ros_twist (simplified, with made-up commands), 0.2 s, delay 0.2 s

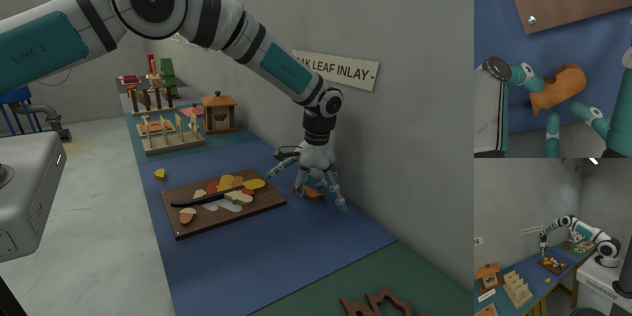R 746 -10 22, 0 0 -100, 91 40 0, 42, tips 0 -29 133, 112 -37 129, 17 24 132, -18 23 133, -113 -37 129. Base. Camera 330 -461 439, 35 80 -48, 92 -40 -1

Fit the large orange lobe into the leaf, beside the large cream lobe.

twist: {linear: {x: -0.004, y: -0.003, z: -0.006}, angular: {x: 0.00, y: 0.00, z: 0.00}}
gripper: {position: 0.042}
thumb: {thumb_x: 0.000, thumb_y: 0.000, thumb_z: 0.000}
index: {index_x: 0.000, index_y: 0.000, index_z: 0.000}
middle: {middle_x: 0.000, middle_y: 0.000, middle_z: 0.000}
ring: {ring_x: 0.000, ring_y: 0.000, ring_z: 0.000}
little: {little_x: 0.000, little_y: 0.000, little_z: 0.000}
cmd_vel: {linear: {x: 0.000, y: 0.000}, angular: {z: 0.00}}
